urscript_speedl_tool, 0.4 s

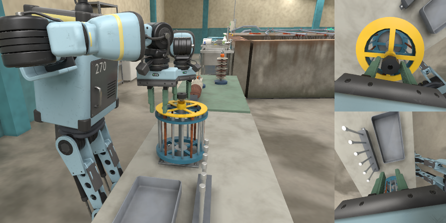R -29 230 662, 0 100 0, -98 0 19, 28. L 58 280 960, 0 100 0, -90 0 -43, 53. Base. Camera 571, 0 34 94, 100 1 0

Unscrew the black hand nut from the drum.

speedl(in_tool([0.000, 0.000, 0.000, 0.00, 0.00, 0.00]), a=5) # right
rq_move(190) # right
speedl(in_tool([0.000, 0.000, 0.000, 0.00, 0.00, -0.01]), a=5) # left
rq_move(179) # left
set_base([0.000, 0.000, 0.000])
